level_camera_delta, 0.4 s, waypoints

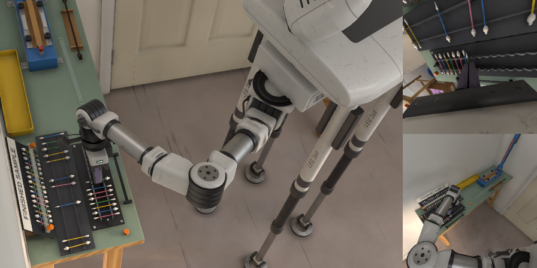R -53 1597 866, 10 94 -32, -29 34 89, 1. Camera 2441, 13 83 54, 99 -15 0

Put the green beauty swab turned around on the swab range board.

R502514500500500500499
